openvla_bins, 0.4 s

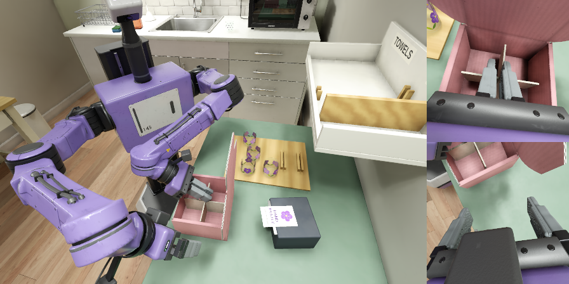R -83 212 468, 34 44 83, 88 16 -45, 94. L -20 160 650, 79 53 29, -18 67 -72, 12. Base. Camera 1418, -6 -73 -68

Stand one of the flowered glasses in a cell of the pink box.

128 128 128 128 128 128 255 141 85 141 132 141 144 32 128 128 128
